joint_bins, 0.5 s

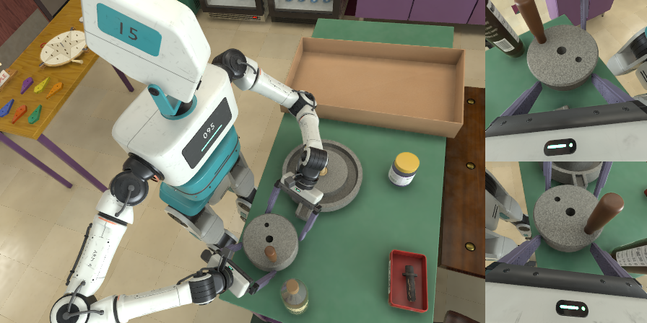R joints 47 77 -69 124 -83 48 -47, 355 -183 48, 10 60 -79, 99 -16 0, 128. L joints 38 25 -50 108 -108 82 -38, 377 -32 49, -11 -61 -79, -99 15 2, 128. Torso joints 399. Base. Camera 621 -327 1083, -41 35 -84, 83 54 -18

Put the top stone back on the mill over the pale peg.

147 134 144 141 141 152 145 255 142 127 140 139 141 145 144 255 127 128 128 128
